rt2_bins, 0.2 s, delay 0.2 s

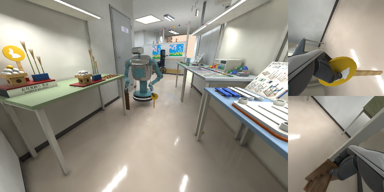R 468 -176 387, -2 6 -100, 100 -10 -2, 6, tips 15 34 124, 22 54 125, 5 55 125. L 372 311 347, -10 46 -88, -99 -16 2, 3, tips 14 -35 124, 19 -53 126, 4 -54 125. Base. Camera 2088 631 1036, -89 -26 -37, -28 96 -1

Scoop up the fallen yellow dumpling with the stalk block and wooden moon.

0 128 128 128 128 128 128 255 128 128 128 128 128 128 128 128 128 128 128 128 128 128 128 255 128 128 128 128 128 128 128 128 128 111 170 149
